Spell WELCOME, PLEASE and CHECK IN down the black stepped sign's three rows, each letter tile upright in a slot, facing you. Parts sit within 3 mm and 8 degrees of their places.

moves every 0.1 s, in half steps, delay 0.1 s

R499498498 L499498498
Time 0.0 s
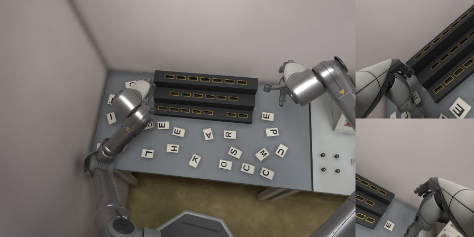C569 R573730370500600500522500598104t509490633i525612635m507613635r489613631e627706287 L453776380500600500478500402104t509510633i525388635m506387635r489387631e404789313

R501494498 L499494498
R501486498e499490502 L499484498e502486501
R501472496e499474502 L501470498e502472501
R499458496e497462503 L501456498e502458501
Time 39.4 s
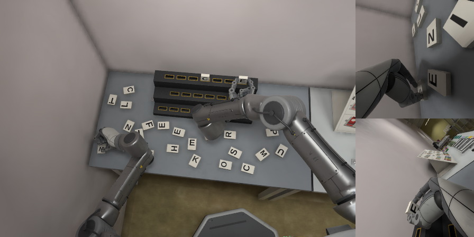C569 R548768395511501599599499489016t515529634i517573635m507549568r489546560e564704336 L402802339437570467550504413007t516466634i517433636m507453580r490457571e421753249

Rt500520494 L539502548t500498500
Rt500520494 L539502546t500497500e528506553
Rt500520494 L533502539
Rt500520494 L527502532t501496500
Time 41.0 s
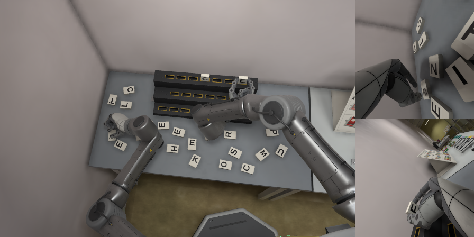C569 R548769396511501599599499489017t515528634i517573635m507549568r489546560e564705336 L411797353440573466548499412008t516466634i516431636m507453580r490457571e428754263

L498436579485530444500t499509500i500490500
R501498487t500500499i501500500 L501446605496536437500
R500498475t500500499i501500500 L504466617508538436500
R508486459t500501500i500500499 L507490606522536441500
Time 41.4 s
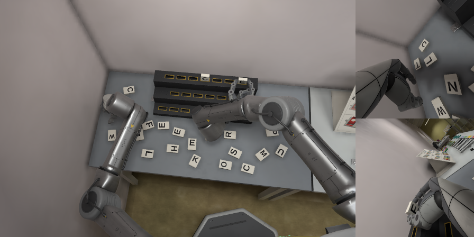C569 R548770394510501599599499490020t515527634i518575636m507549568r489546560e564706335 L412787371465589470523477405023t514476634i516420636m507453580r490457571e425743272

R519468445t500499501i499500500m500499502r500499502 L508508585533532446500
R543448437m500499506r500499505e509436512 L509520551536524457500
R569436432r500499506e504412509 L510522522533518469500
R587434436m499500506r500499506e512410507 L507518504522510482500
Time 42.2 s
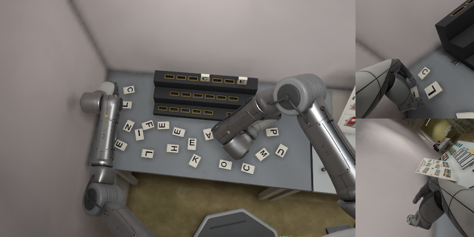C569 R570752373509501600600499491019t514526634i517575636m507547579r489544570e569681339 L415792388500600500493500400024t514476634i516420636m507453580r490457571e427742277

Rm500500501
R505498497
hold
hold
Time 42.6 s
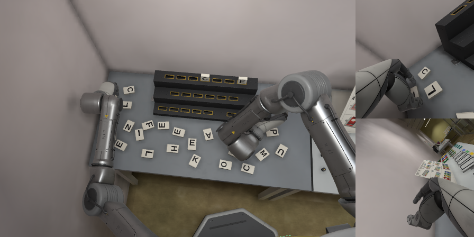C569 R573750372510501599599499490019t514526634i516576636m507547580r489543571e571678339 L415792388500600500493500400024t514476634i516420636m507453580r490457571e427742276

hold
L503496497
L503496497
R503498497 L503496497
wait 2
L518514497
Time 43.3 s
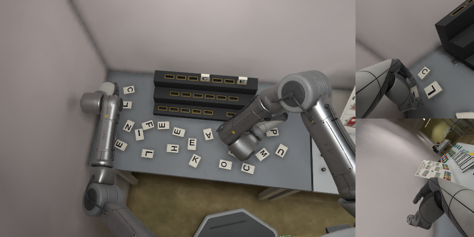C569 R573750371511501599599499489019t514526634i516576636m507547580r489543571e572678339 L415792388500600500493500400024t514476634i516420636m507453580r490457571e427742276

L530532496t500502500i500499500
L530544496500498500500
L522544496
L514538496
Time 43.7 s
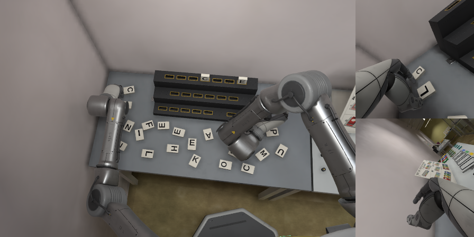C569 R573750372511501599599499489019t514526634i516576636m507547580r489543571e572678339 L419799388500600500494500400026t514478634i517419636m507453580r490457571e429745276

L507526496
L506512498
L503502497
hold
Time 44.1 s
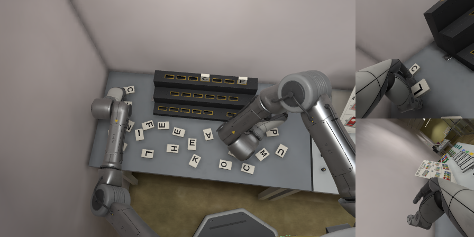C569 R573750372511501599599499489019t514526634i516576636m507547580r489543571e572678339 L421804388500600500494500400026t514478634i517419636m507453580r490457571e432748276

hold
R497500495491510513500t500499500i500501500e490480492 L502498499t500498500i499502500
R489502490482524525500t500498500i500502500e486460487 L502500499t501495500i500505500
R469508475473536538500e500456492 L501500498i500506500
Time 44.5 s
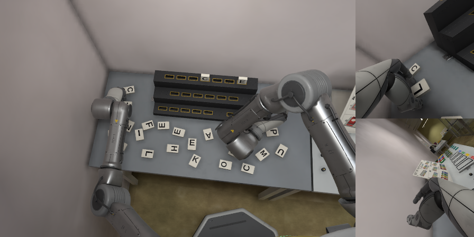C569 R573751371515506599599504485020t514526634i516576636m507547580r489543571e571676339 L421804388500600500494500400025t514477634i516420636m507453580r490457571e432748276

R450518459465544548500e522478505 L501500496t501495500i500506500
R434530445462546553500t500499500e530502513 Lt501496500i500506500
R425538437462546551500 L504498499500500500500t501496500i500506499
R421546428463544549500 Lt500500499i500504499
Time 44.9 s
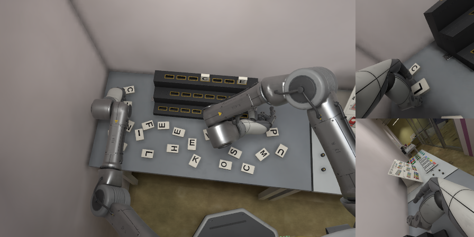C569 R562757361537537585583527452022t514524634i516578636m507547580r489543571e573671339 L420804388500600500494500400017t515472634i516424636m507453580r490457571e432748276

R418548424465542548500 L503496497t501493498i501511497m500500498r500500499
R418552422467540546500 L503494497t503485496i502517495m500500496r500500497
R419554422467540546500 L503488497502502501500t504479495i503521494
R422556423467540546500 L512472497513512511500m500500497r500500497
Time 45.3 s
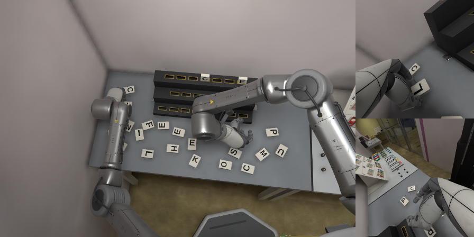C569 R545769345542568560554535423023t514524634i516578636m507547580r489543571e576680341 L420804388500600500494500400016t515472634i516427635m507453578r490457569e431748275

R426558424465540548500 L521452494524524521500m500500497r500500497e475504461
R433560427464544551500 L548424494537536532500t502480494m500500497r500500497
R441560435462546551500 L573402495545542536500t502480494m500500497r500500497
R460554449464544551500 L595398498545544536500t502480494m500500497r500500497
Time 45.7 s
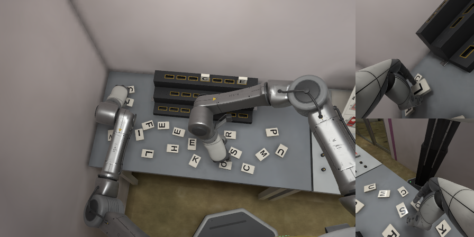C569 R529782328529591529517525405023t514524634i516578636m507547580r489543571e582696344 L426792388485596521474517405015t515471634i516427635m507453574r490457566e427750267

R476546465467540548500 L603404500542542534500t502481494m500500497r500499497
R493534481473534540500 L610412502542540534500t502481494m500500497r500499497
R502524491479526530500 L615420505540538533500t502481494m500500497
R505512497488514518500 L621430505540538533500t502481495m500499498r500499498
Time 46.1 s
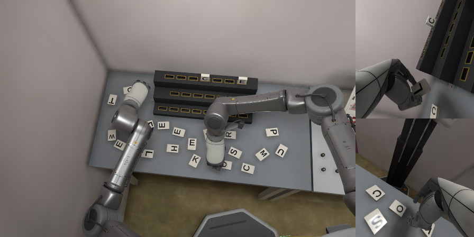C569 R523791321505600504486504401023t514524634i516578636m507547580r489543571e599713345 L447773390473579554442532425015t515471634i516427635m507453570r490456562e425753260

L624440509542540532500t502481495m500499498
R501498498 L629454510544542534500t502481495m500499499r499498499
L630466513545544536500t502480494
L629486518548546539500t502480494
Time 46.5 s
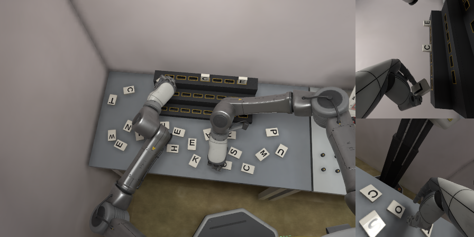C569 R523792321500600500482500402023t514524634i516578636m507547580r489543571e604717344 L472760393476552582417532454016t515471634i516427635m507452568r489454560e430757261

L622502522550550543500t502480494
L599518522550548541500t502480494
L570530521547546537500t502480494
L540532518539538529500t502480494
